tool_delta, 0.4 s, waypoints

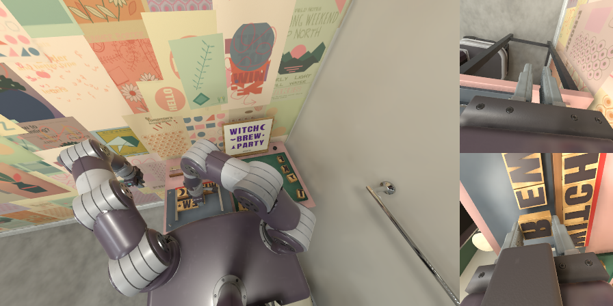R -156 826 282, 1 100 1, -20 -1 98, 49. L -501 812 361, 0 100 0, -20 0 98, 17. Base. Head -12 54. Camera 896, 0 81 58, 100 0 0

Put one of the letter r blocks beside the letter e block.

R502500500500501500490 L499500500 B500500500
